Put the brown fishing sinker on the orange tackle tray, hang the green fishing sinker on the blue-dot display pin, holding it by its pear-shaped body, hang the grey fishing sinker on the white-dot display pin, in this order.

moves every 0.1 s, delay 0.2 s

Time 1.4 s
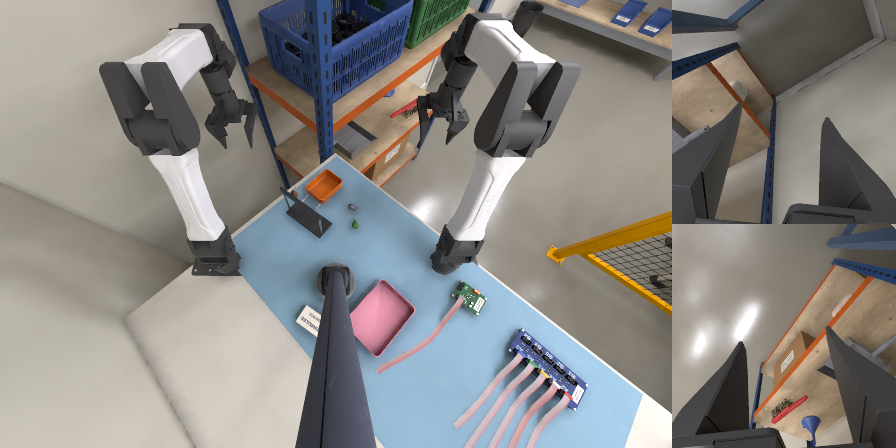C566 R572628376499600498400499499075 L425632375501600500400501499075

hold
R496499498501497501500
R490498496503493504500
R483497493505487507500
R476497491506483509497
R471498490507480510500
R469500489507480511497
R467500488506479511500
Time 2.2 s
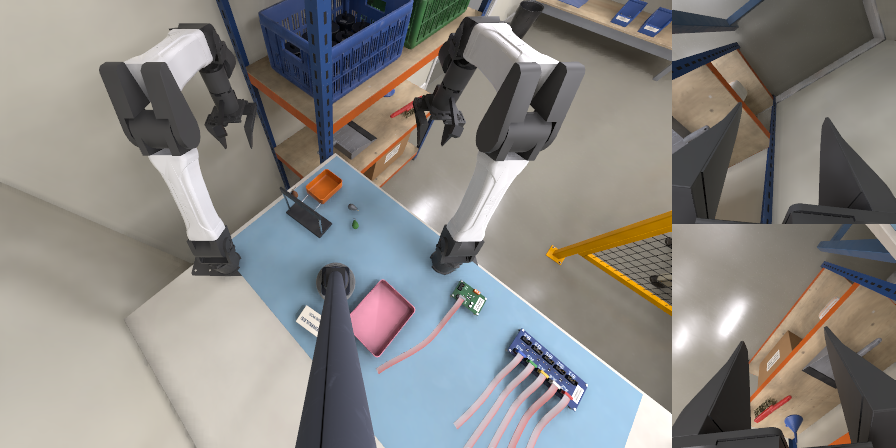C566 R566628374492600502402492485072 L425632375501600500400501499075

R465500487506479511497
R462500486506479511500
R461499485506479511497
R460499485506479511500
R459500485507479511497
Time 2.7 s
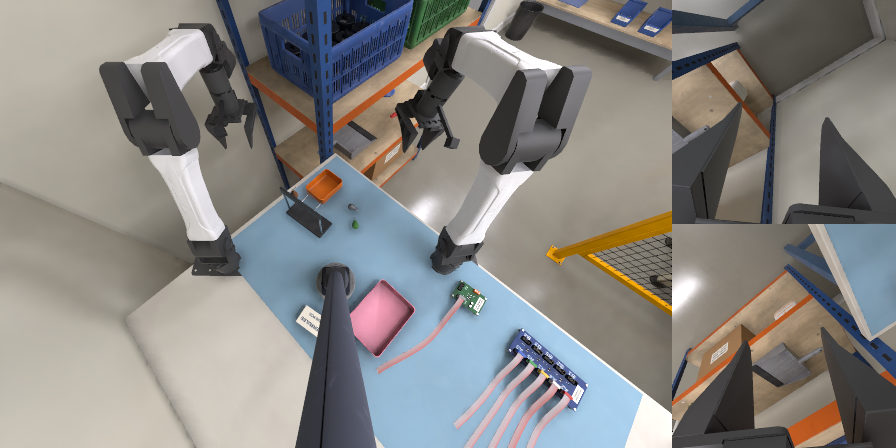C566 R554629369477597505411481458066 L425632375501600500400501499075

R459501485507479511500
R458501485506478512497
R458500485506478512500
R458501485506478512497
R458500484506479511500
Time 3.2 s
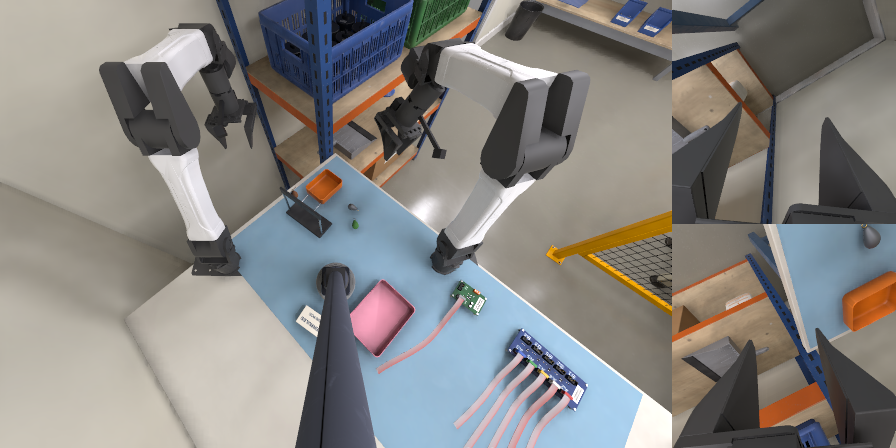C566 R535629363459591503434472430057 L425632375501600500400501499075

R457499484506479511497
R458501483505479511500
R460505483504479511497
R461507483504479511500
R461508482504479511497
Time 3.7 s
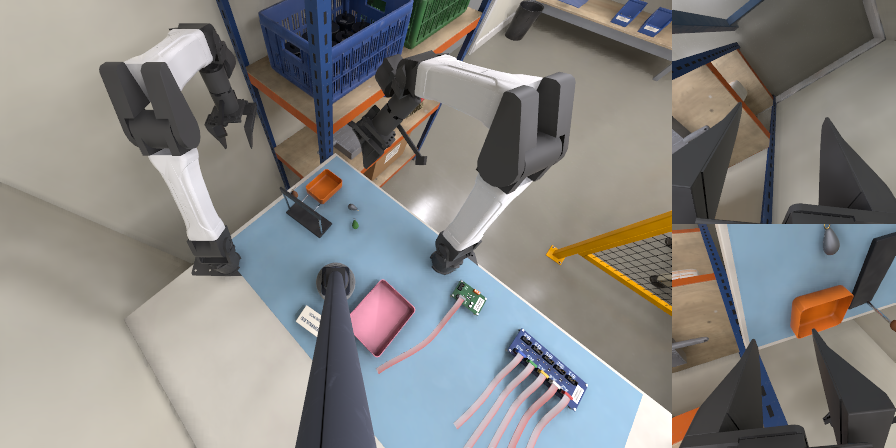C566 R519630358447584496459470414051 L425632375501600500400501499075

R462507483504479511500
R462505485505478511497
R464503486505478511500
R466503486505478511500
R467500488506479512500
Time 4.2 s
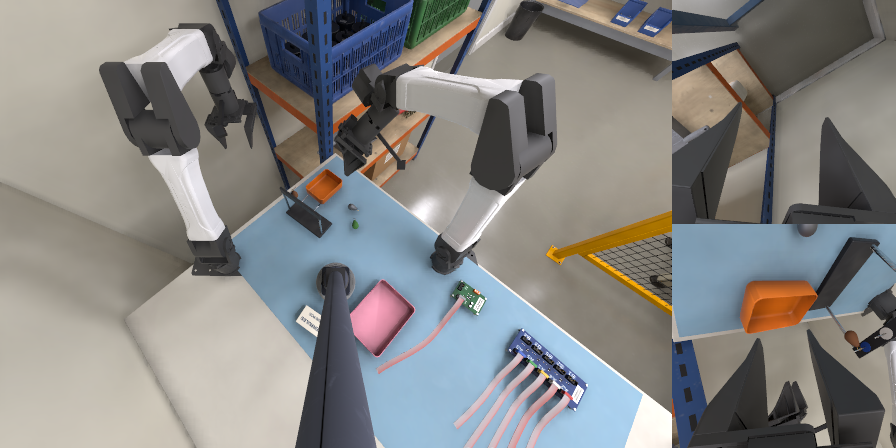C566 R503631352436575485492474404042 L425632375501600500400501499075

R468498489507479512500
R471497489506479512500
R474498488505478512497
R478500487504478511500
R481501487504479511500
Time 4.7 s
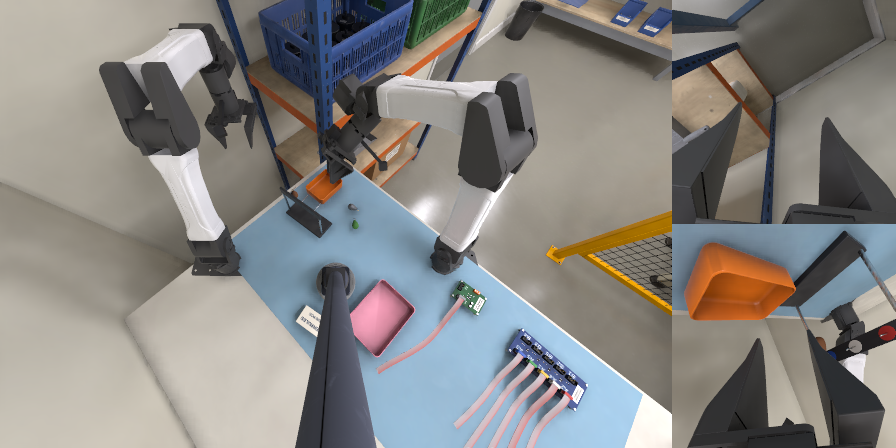C566 R491631346432567471524483405042 L425632375501600500400501499075

R482501488504480510500
R483500489504481510500
R483500490504485509500
R482500491502490506500
R484501491501494503500
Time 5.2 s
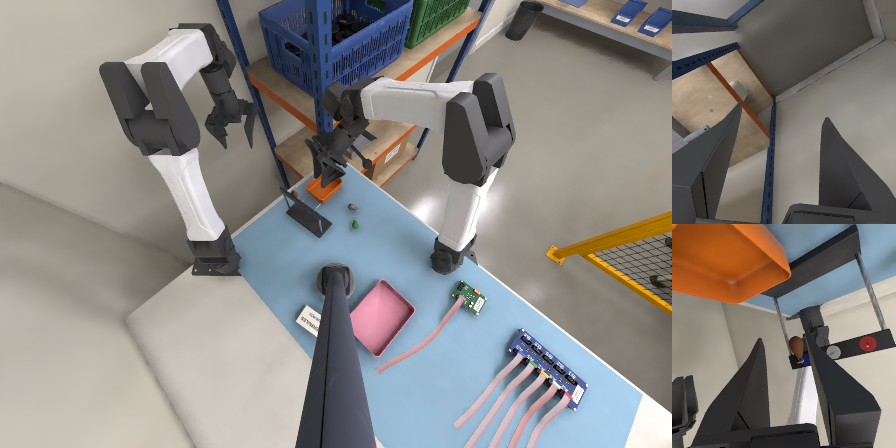C566 R483632341434559454555496416039 L425632375501600500400501499075

R488502492501497501500
R493502493
R496502496501499500500
R499503497
hold
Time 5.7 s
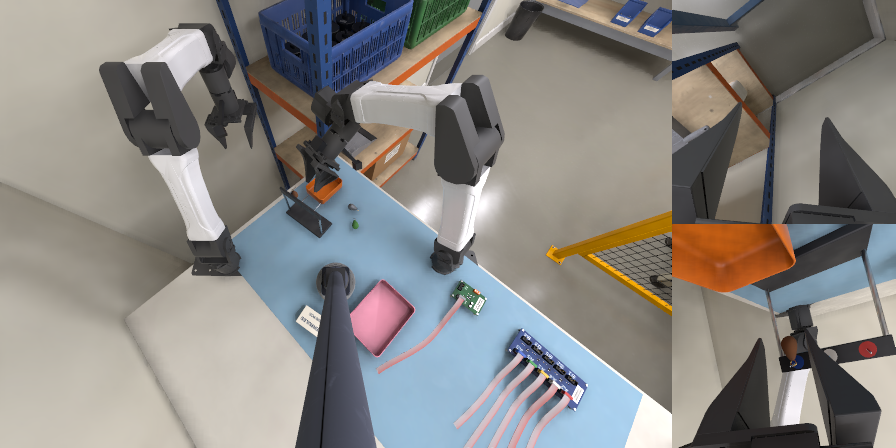C566 R478632338435558451560500420039 L425632375501600500400501499075

R500503498500500499497
R497503496501500499500
R492502493
R488502490502500499500
R485502488502500499500
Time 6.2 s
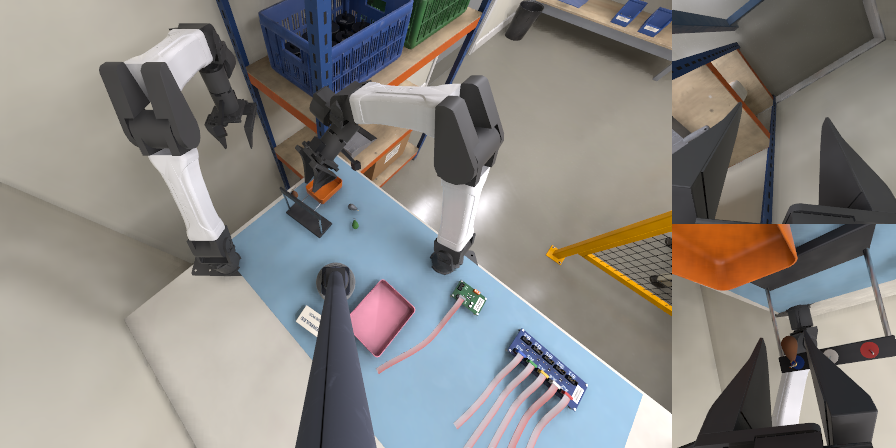C566 R478632338435558451560500420036 L425632375501600500400501499075

R484502488502501499500
R484501487502501499500
R486501488502501499500
R488500490
R490499492502500500500
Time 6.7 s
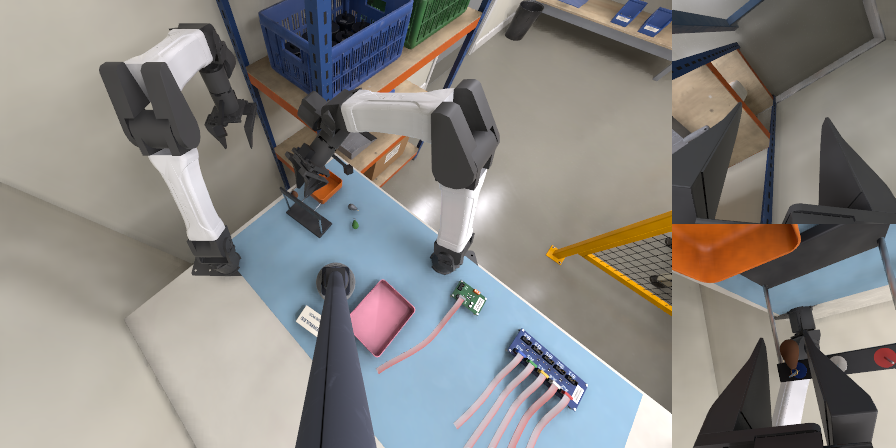C566 R471632333435560453560502420036 L425632375501600500400501499075

R492499493
R493499494
hold
R497499498501501500500
R499499499501501500477
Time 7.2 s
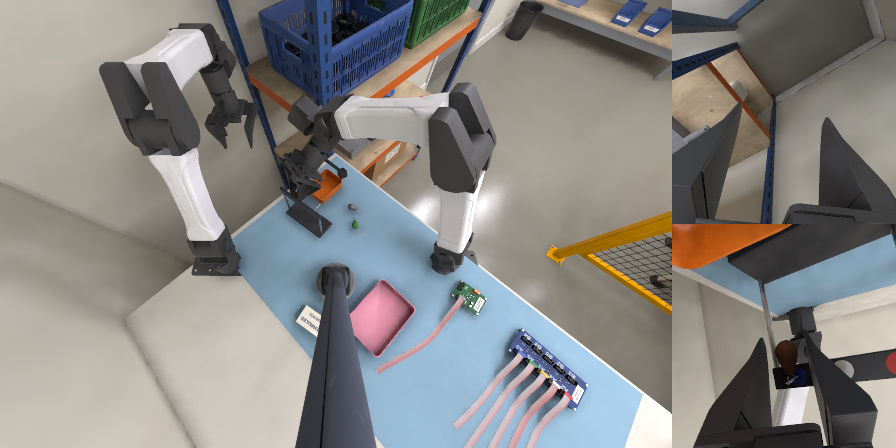C566 R467632331435560454560503420036 L425632375501600500400501499075

hold
hold
hold
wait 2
R502497500497502499490
R504495501494504499500
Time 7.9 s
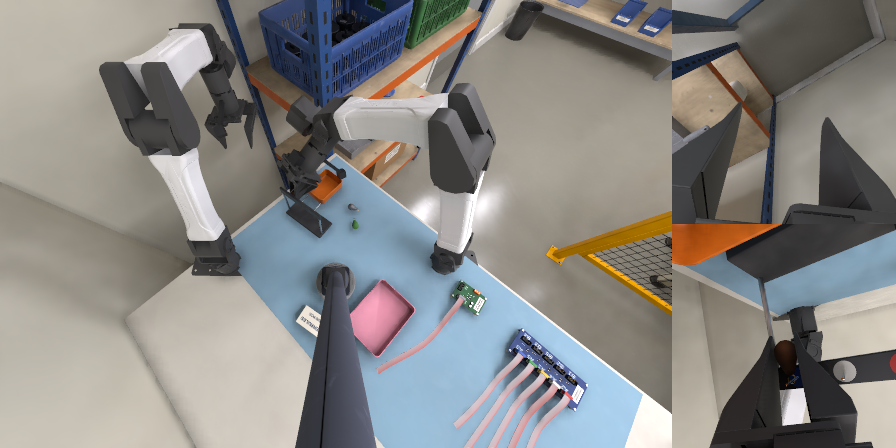C566 R467632330435560454560503420019 L425632375501600500400501499075

R506495502494504499500
R508496506
R509497509498502501500
R510496510499502501500
R510494511499507498500
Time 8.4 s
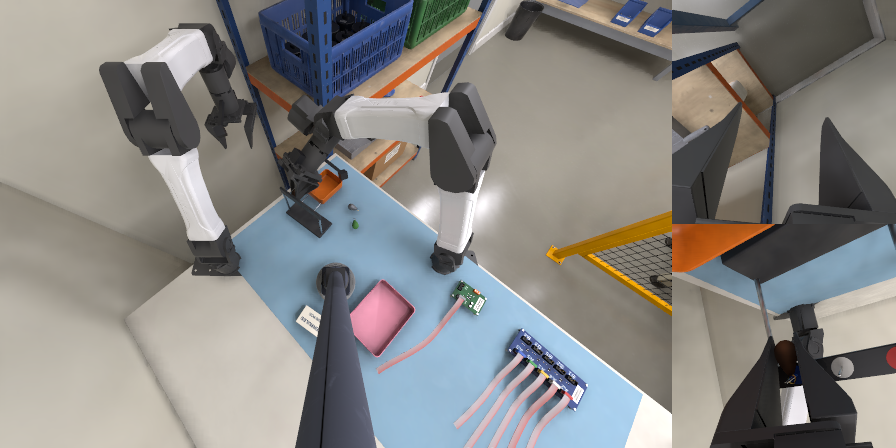C566 R468632331434560454557498418019 L425632375501600500400501499075

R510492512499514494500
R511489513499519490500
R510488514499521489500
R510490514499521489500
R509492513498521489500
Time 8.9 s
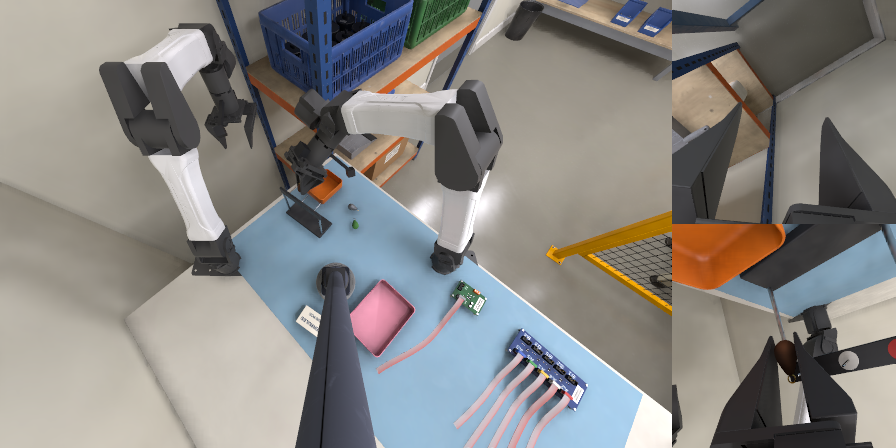C566 R473631337433565463542492410019 L425632375501600500400501499075

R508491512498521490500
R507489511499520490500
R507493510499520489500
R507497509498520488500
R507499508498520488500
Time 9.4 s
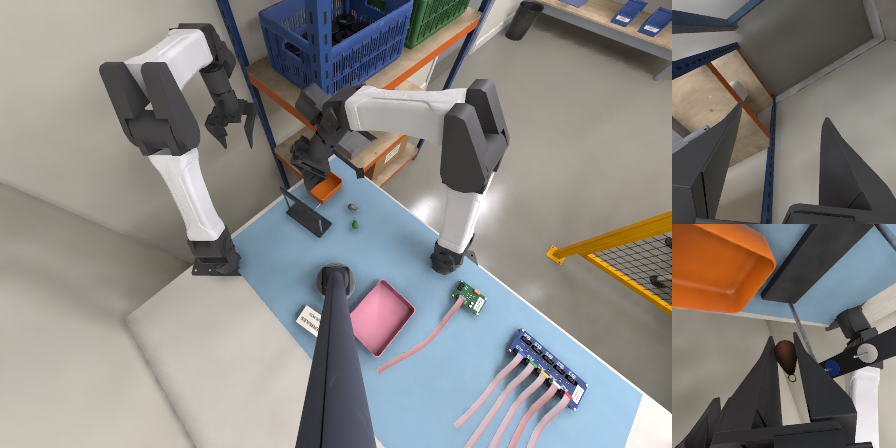C566 R477632340438575478514483403019 L425632375501600500400501499075

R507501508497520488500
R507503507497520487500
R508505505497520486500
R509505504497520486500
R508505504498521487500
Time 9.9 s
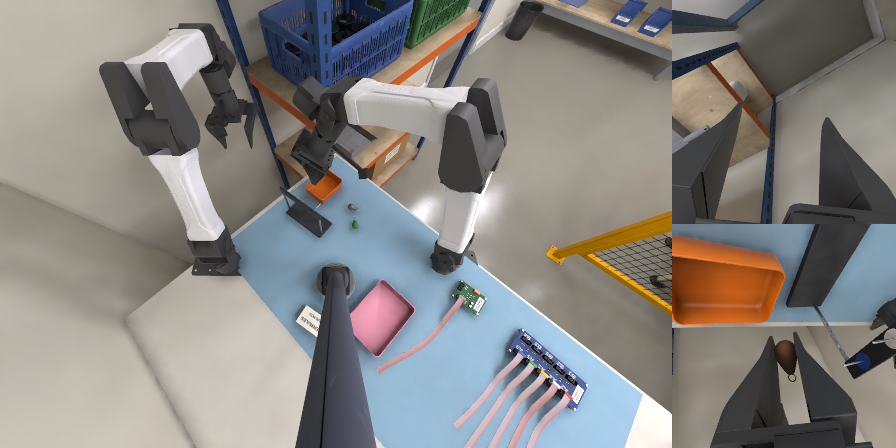C566 R481632344449585492482480404019 L425632375501600500400501499075

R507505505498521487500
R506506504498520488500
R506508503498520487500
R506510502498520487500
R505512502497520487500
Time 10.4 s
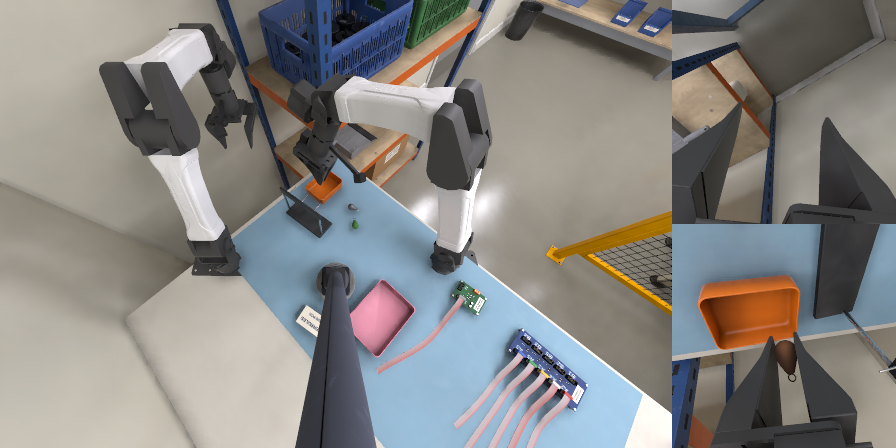C566 R486635346466594501451483415019 L425632375501600500400501499075

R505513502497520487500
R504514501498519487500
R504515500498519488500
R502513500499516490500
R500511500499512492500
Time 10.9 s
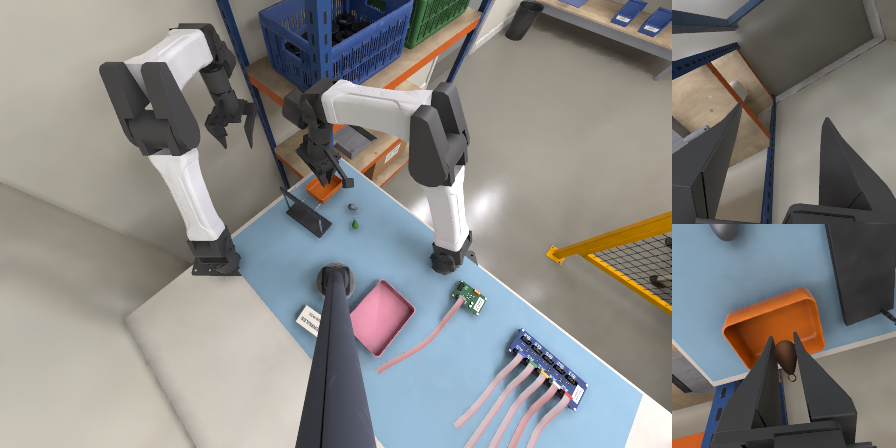C566 R489640346486599504426492434019 L425632375501600500400501499075

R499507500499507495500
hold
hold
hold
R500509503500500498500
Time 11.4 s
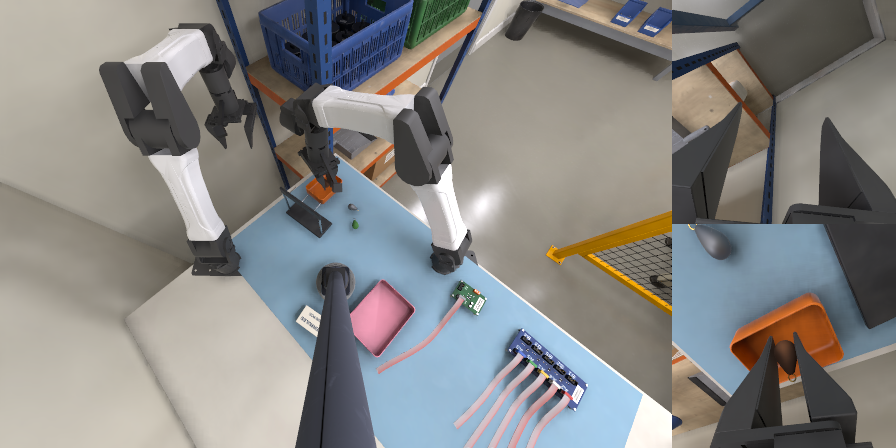C566 R490644346496600504415499447019 L425632375501600500400501499075

R502517505
R500523505
R500523504
R501521503
R502517502
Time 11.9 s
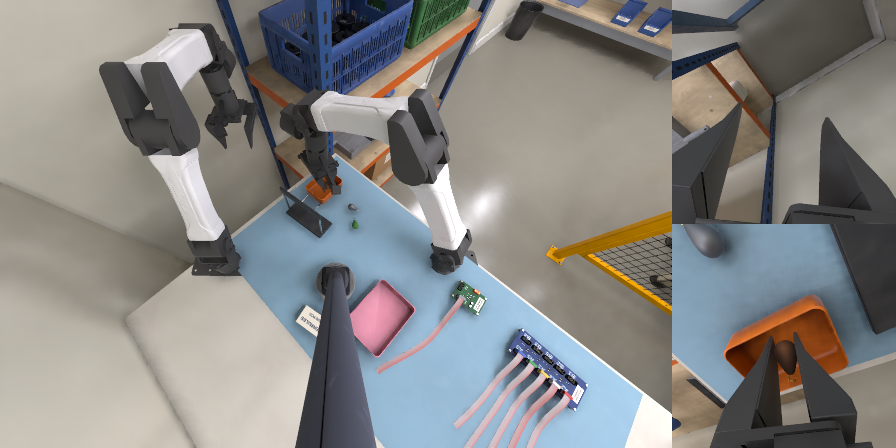C566 R489649348497600504415499447019 L425632375501600500400501499075

R503512502499500499500
R503508502499500499512
hold
hold
hold
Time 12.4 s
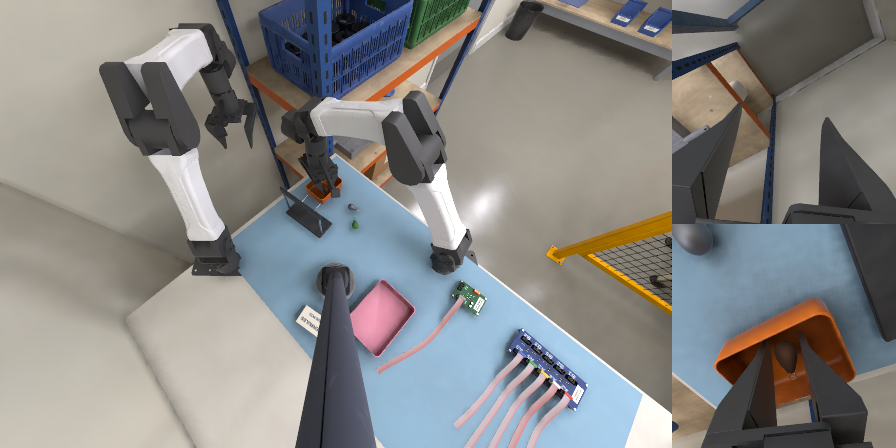C566 R489652348497600504415499447031 L425632375501600500400501499075

hold
hold
hold
hold
hold
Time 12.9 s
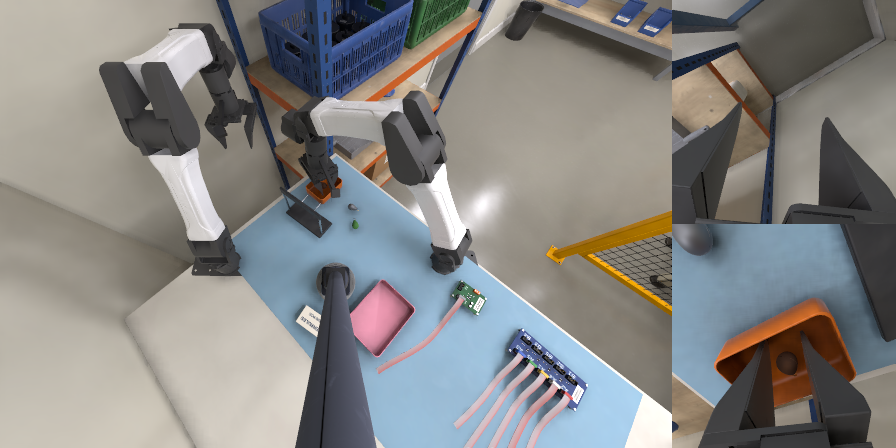C566 R489652348497600504415499447031 L425632375501600500400501499075

hold
hold
R500491501500501500500
R499477501500501502500
R500467500499503502500
R502462496497506501503
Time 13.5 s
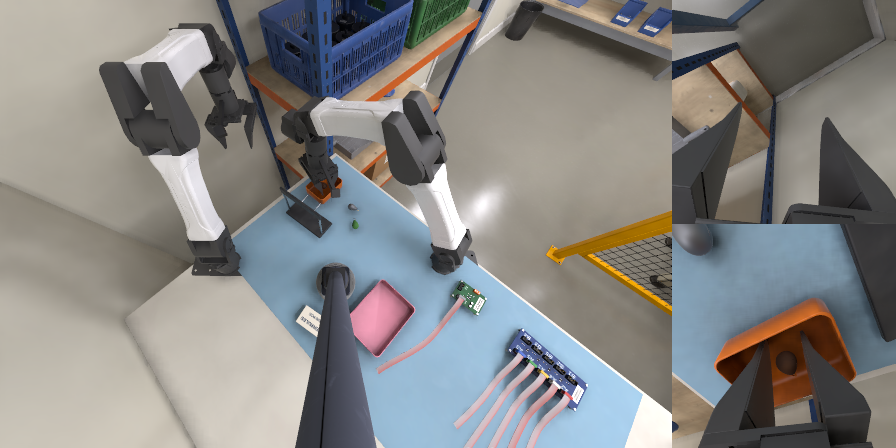C566 R489652348497600504415499447031 L425632375501600500400501499075

R509464487493510500500
R517469476489513498500
R524477467487515498500
R529486460487515498504
R534496455486516497500
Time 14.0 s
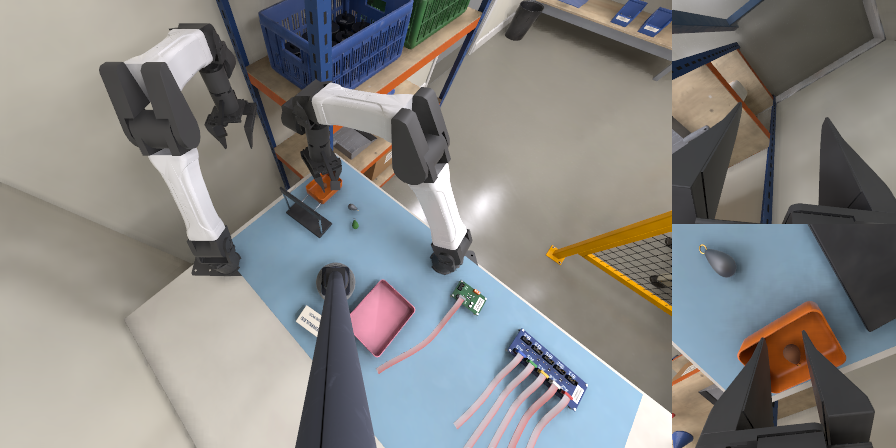C566 R492641343500600495411498455034 L425632375501600500400501499075

R536503452485516497500
R532510457485516497500
R527515464486515497500
R519518475488513496500
R513518483490510496500
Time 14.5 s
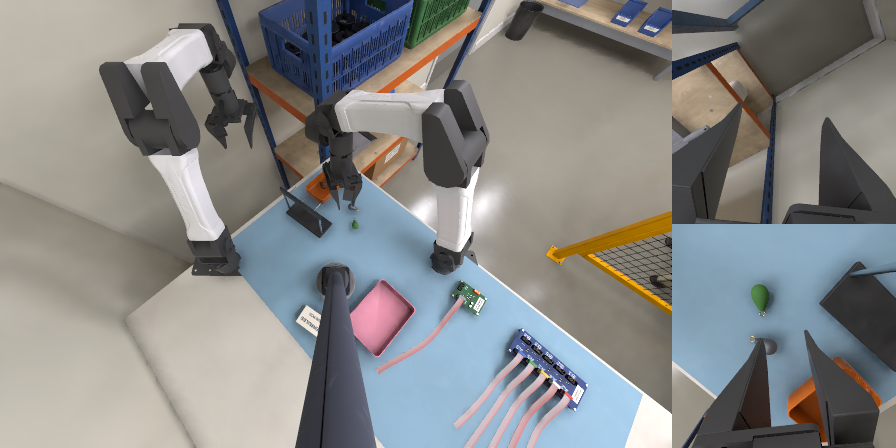C566 R507641324501596472402495478038 L425632375501600500400501499075

R506511490
R503506495496504499500
hold
hold
R502504499500500500500
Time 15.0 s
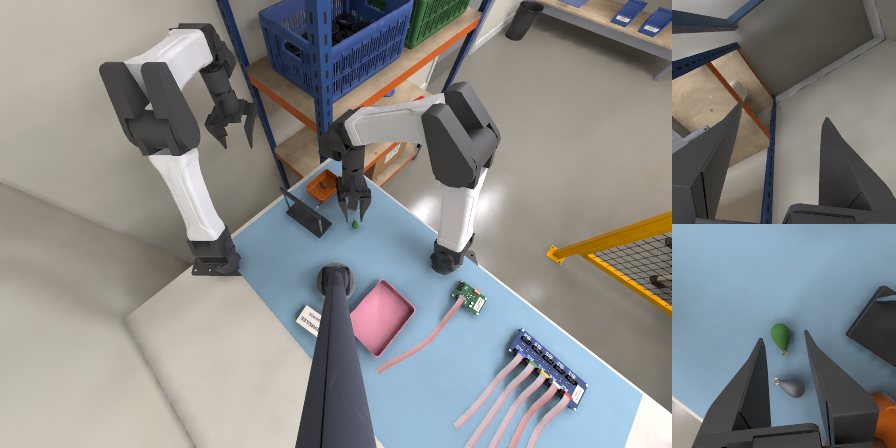C566 R511646318502593462401497489038 L425632375501600500400501499075

R504506499502500501500
R505511498501500500500
R505515497501500499497
R503516497
R502516497500500499500
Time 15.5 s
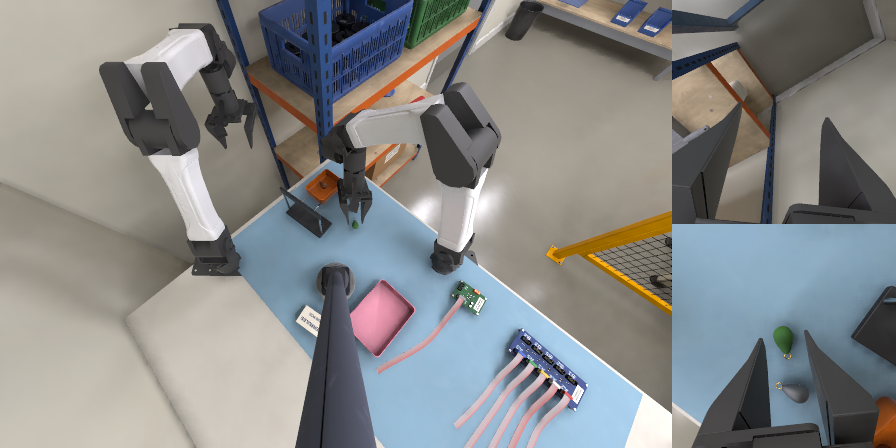C566 R512648317502593462401497489038 L425632375501600500400501499075

R502513497
R502511497
hold
hold
hold
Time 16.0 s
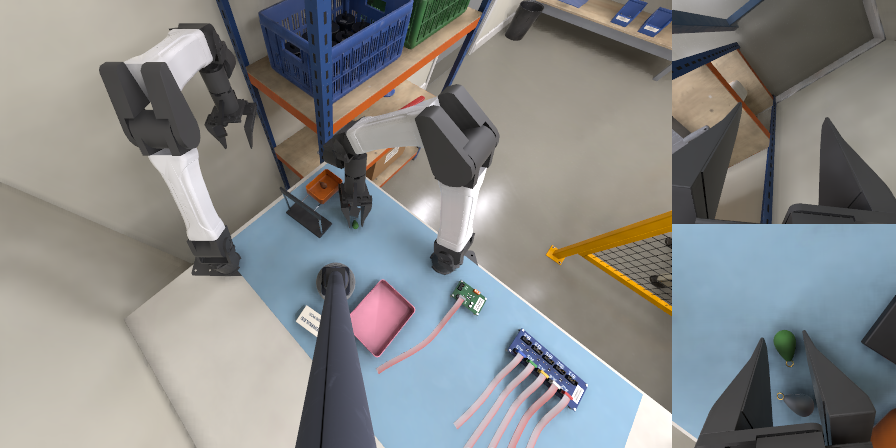C566 R512653316502593463401497489035 L425632375501600500400501499075

R501504497499500499478
hold
hold
hold
hold
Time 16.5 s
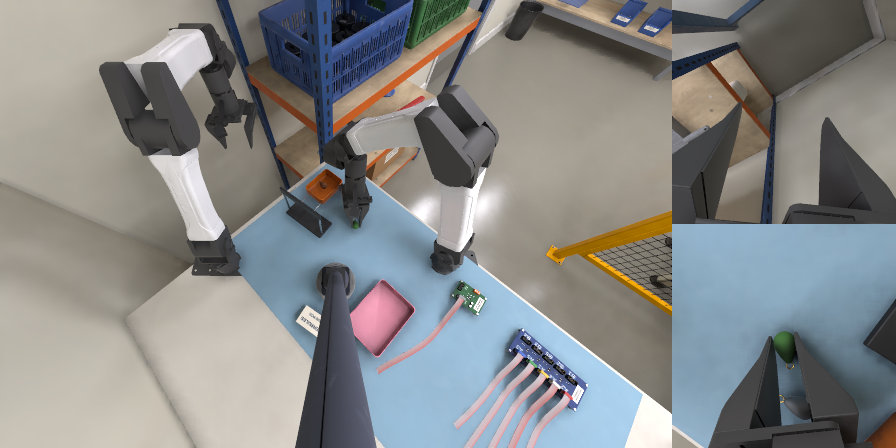C566 R512653316501593463401497489019 L425632375501600500400501499075

hold
R500498499502496503490
R498492500504491508500
R496488501506487513500
R494484502507484516500
R492483503507483517500
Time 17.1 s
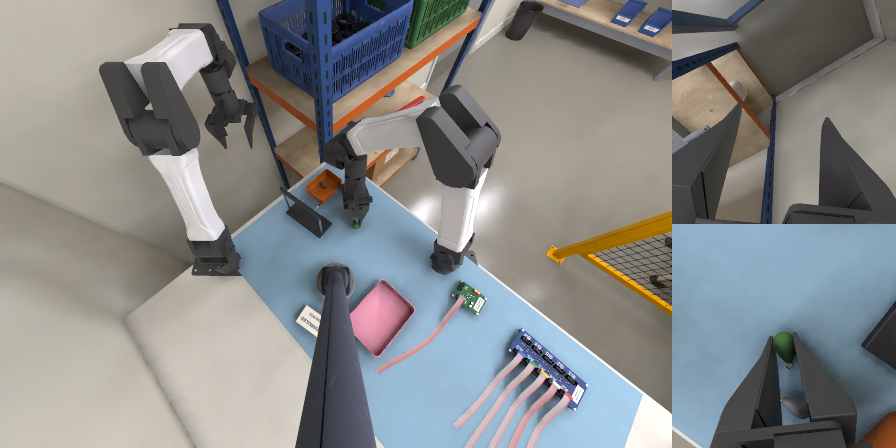C566 R512652316500594465402493483019 L425632375501600500400501499075

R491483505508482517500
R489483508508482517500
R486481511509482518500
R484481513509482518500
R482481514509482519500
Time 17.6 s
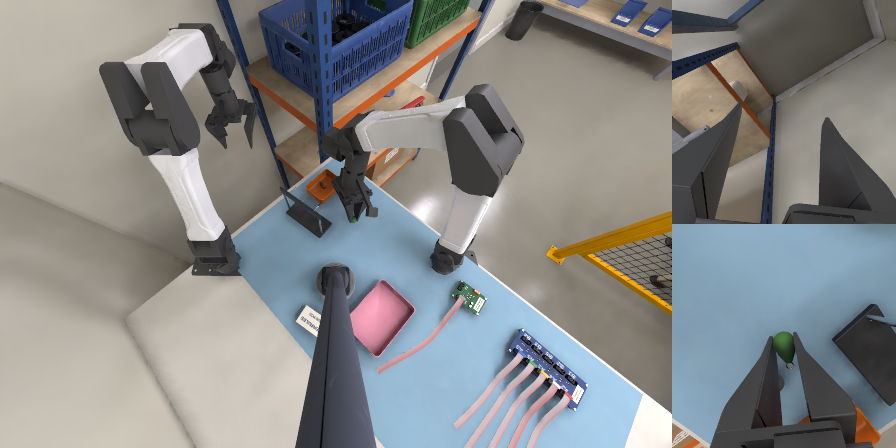C566 R509647320486595474412476459019 L425632375501600500400501499075

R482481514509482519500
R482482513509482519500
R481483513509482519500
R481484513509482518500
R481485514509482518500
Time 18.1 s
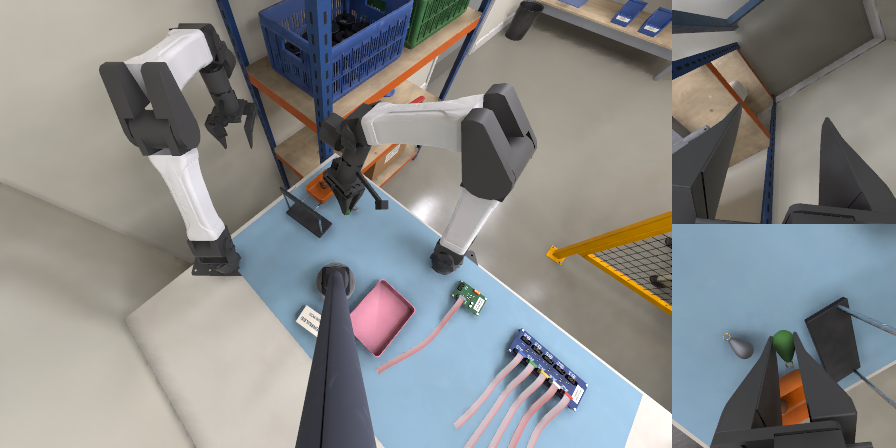C566 R504642325470593479434464435019 L425632375501600500400501499075

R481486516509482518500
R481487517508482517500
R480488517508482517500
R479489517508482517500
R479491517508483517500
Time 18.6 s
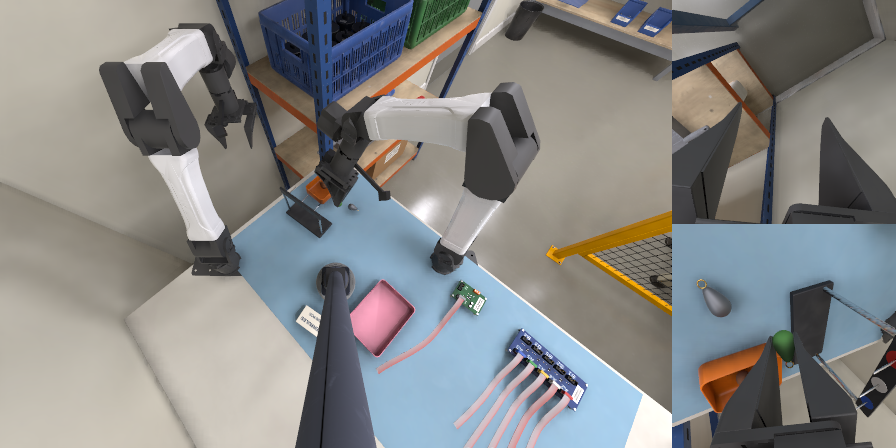C566 R496638331453586479465461415019 L425632375501600500400501499075

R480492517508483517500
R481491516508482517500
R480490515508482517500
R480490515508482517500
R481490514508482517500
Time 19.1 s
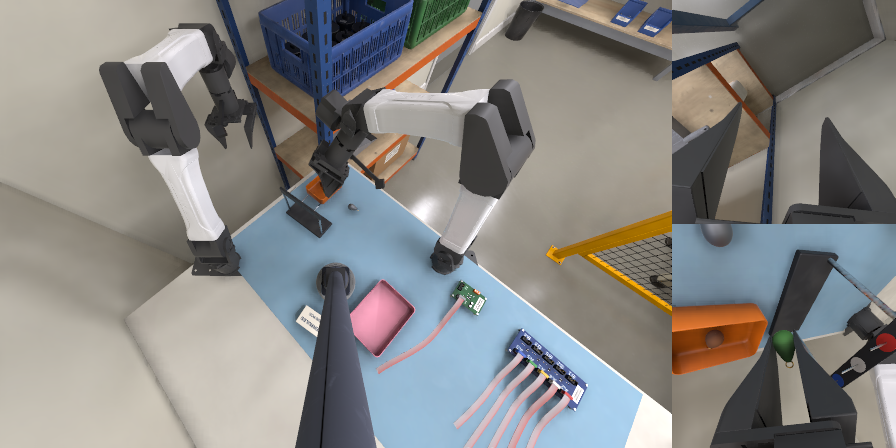C566 R490635336442578475494466406019 L425632375501600500400501499075

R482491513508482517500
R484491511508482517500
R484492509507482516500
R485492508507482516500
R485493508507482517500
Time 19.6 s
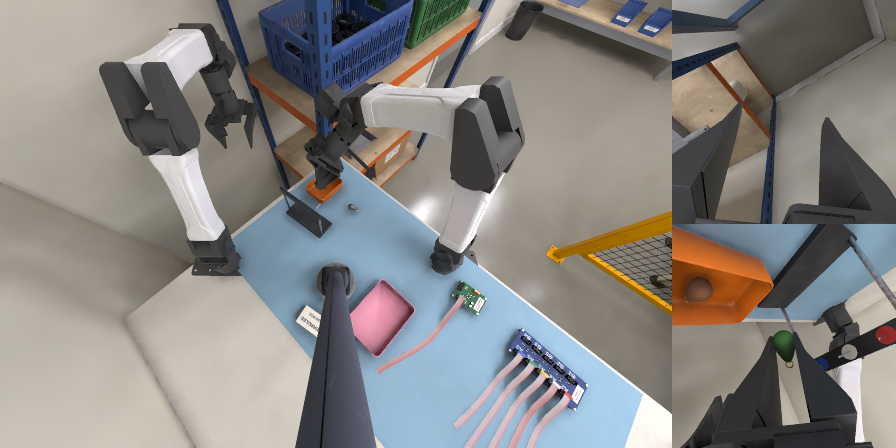C566 R484632340433567467525479406019 L425632375501600500400501499075

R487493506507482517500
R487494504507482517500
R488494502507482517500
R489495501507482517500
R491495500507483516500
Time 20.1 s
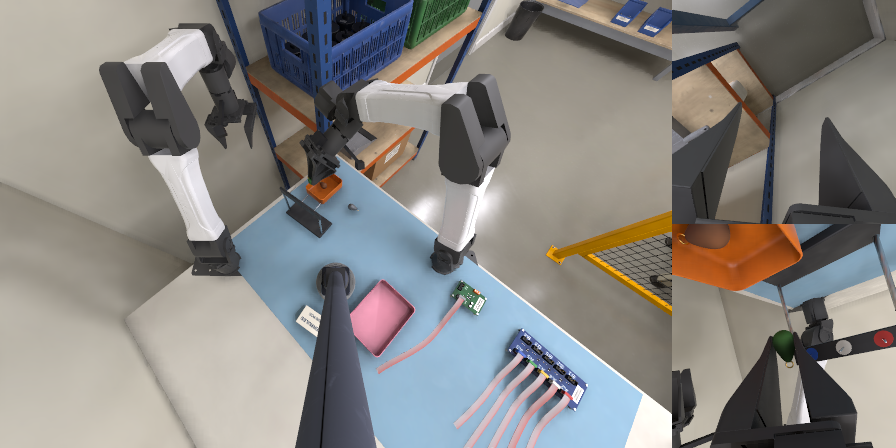C566 R478631342430555456552498415019 L425632375501600500400501499075

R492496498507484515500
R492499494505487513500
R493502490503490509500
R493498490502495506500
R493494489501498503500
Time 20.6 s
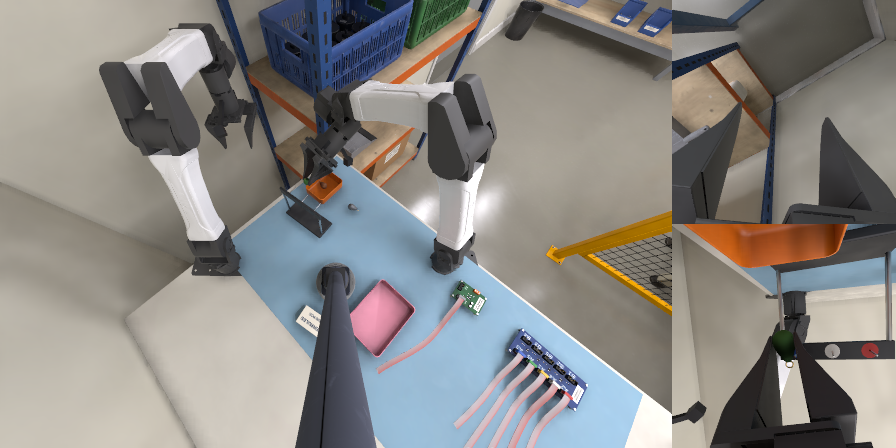C566 R475630341431547445569518430019 L425632375501600500400501499075

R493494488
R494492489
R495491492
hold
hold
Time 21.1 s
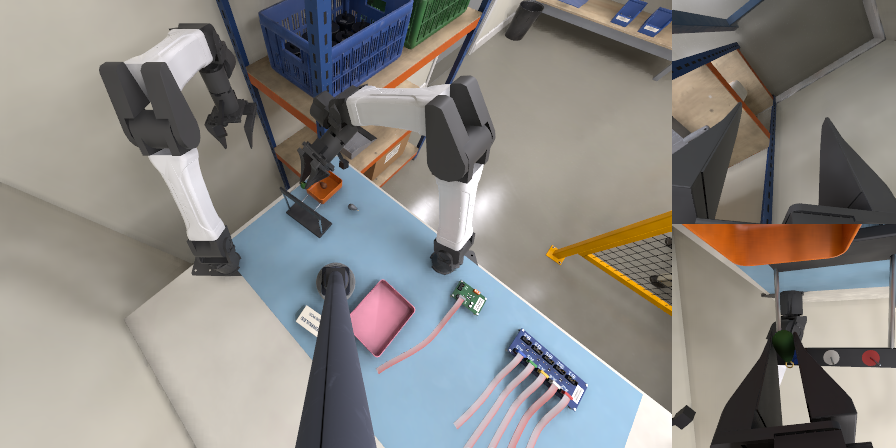C566 R473631338432546444570520432019 L425632375501600500400501499075

hold
R497493495500499503500
R494492493499498503500
R493491491
R492490490498498503500
hold
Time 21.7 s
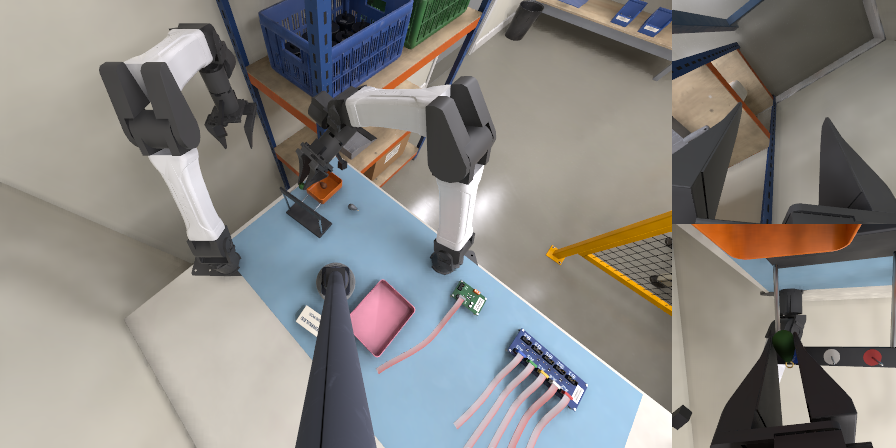C566 R472630337432546443570521432019 L425632375501600500400501499075

hold
hold
R494492498501500503500
R492492499
R493493499501500502500
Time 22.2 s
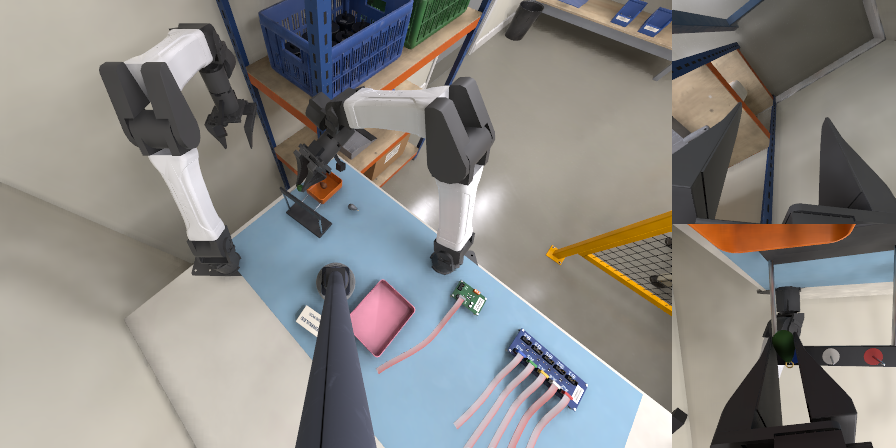C566 R471630335432545442571520432019 L425632375501600500400501499075

hold
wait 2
R496494498502499503500
R495494496503497503500
R495494495504497503500
R496494495504497503500
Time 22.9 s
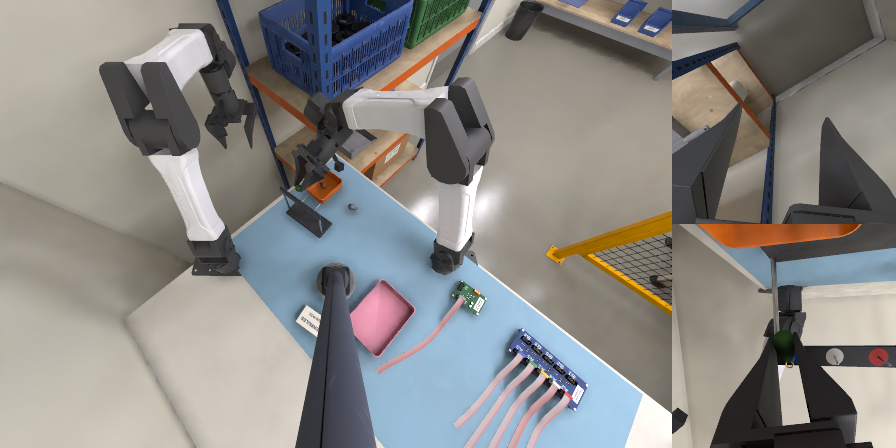C566 R470630335432544442571521432019 L425632375501600500400501499075

hold
hold
hold
R496494497
R494494494501499502500
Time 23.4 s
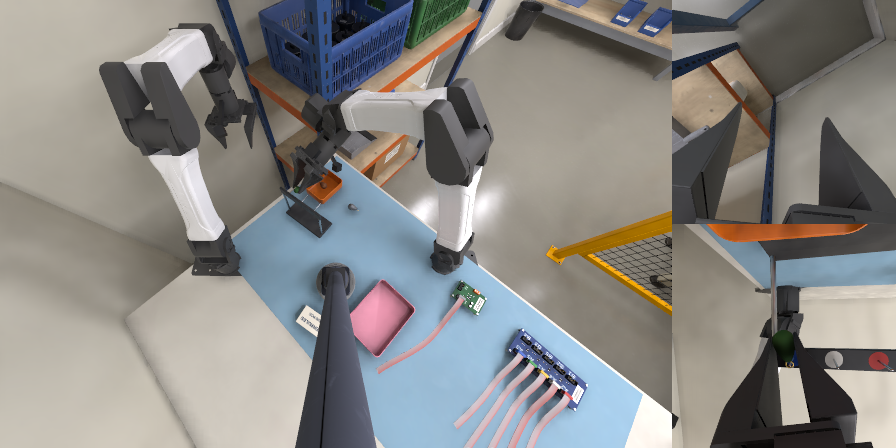C566 R469630334432545442572523434019 L425632375501600500400501499075

R493494492501499501500
R494494492
R496494494501499501500
R498494497501499502510
R498494498
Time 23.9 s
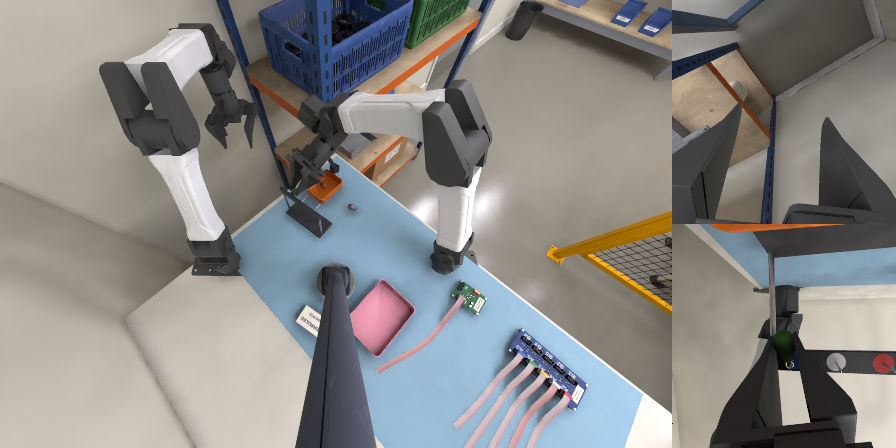C566 R467629332433545441573523435019 L425632375501600500400501499075

hold
hold
R499494498
hold
hold
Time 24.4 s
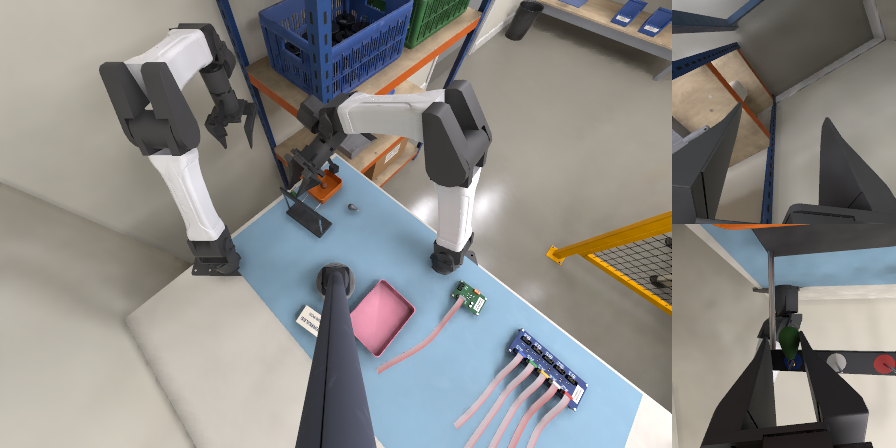C566 R467629332433545441573523435029 L425632375501600500400501499075

hold
hold
R504496505500500501500
R509498512500501500500
R515497516500505498500
R519496519500511496500
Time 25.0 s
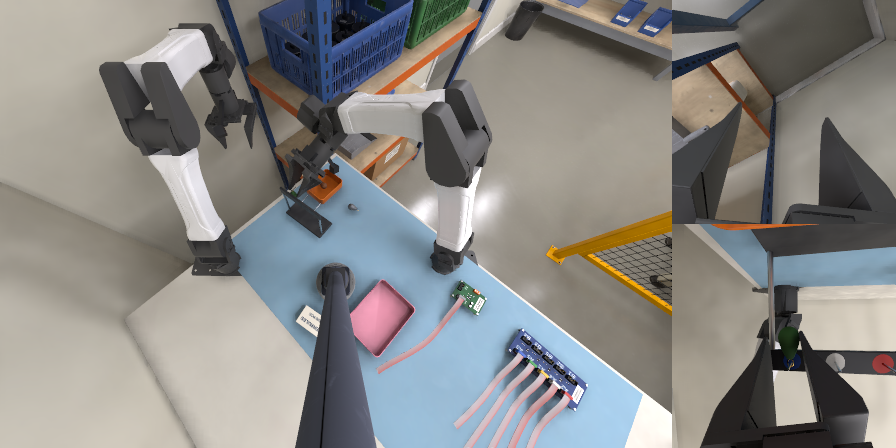C566 R468630332433545441573523435029 L425632375501600500400501499075

R521497517499516493500
R523498511498519491503
R524501507497521490500
R526503504497521490500
R530504502497522490500
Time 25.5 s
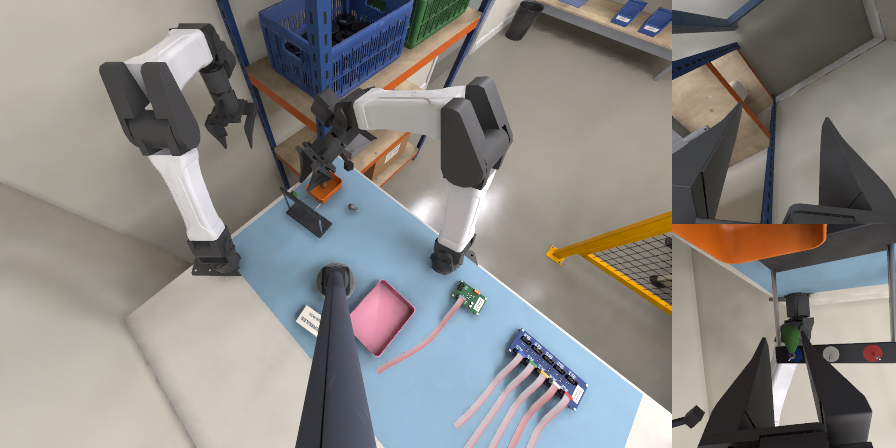C566 R476630338427551454559513421032 L425632375501600500400501499075

R533505500497522490500
R534506499497522490500
R534507498497522490504
R534508497497522490500
R534509496497522490500
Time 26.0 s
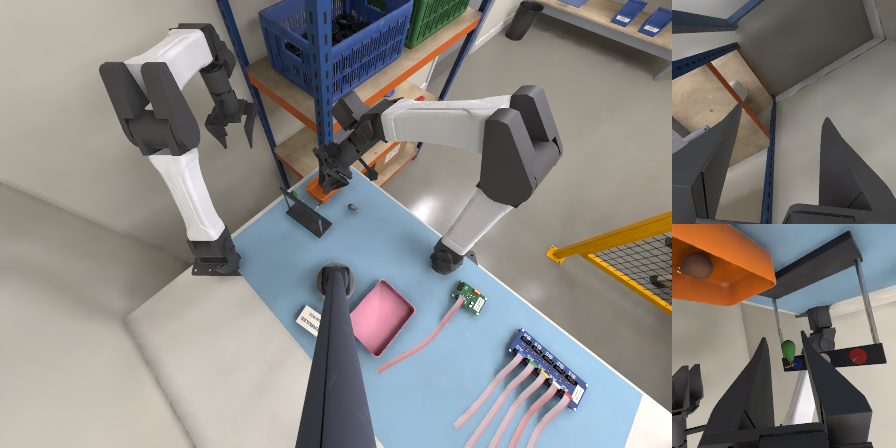C566 R488632338425560472536502407033 L425632375501600500400501499075

R532510494497522490500
R531511492497521490500
R529512493497521490500
R526513495497521490503
R521514497497521490500
